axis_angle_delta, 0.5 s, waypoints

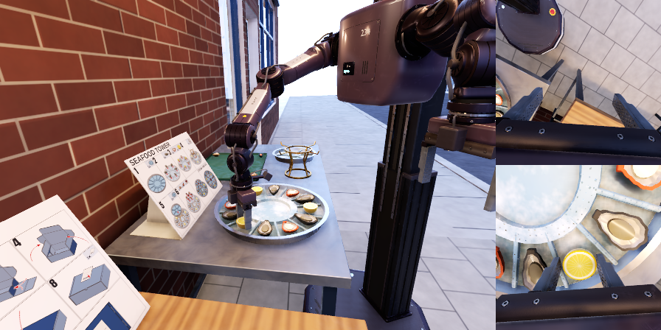R 517 12 39, 0 -1 -100, -17 99 -1, 54. L 213 413 277, 0 0 -100, 0 100 0, 110. Base. Camera 663 727 482, -22 -92 -33, -97 25 -5

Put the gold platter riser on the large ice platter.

right position: -0.6 -0.9 3.9; rotation: 0.30 0.09 0.95 1.1; gripper: 3.6
left position: 0.0 0.0 0.0; rotation: 0.99 0.15 -0.04 0.1
base: 0.0 0.0 0.0
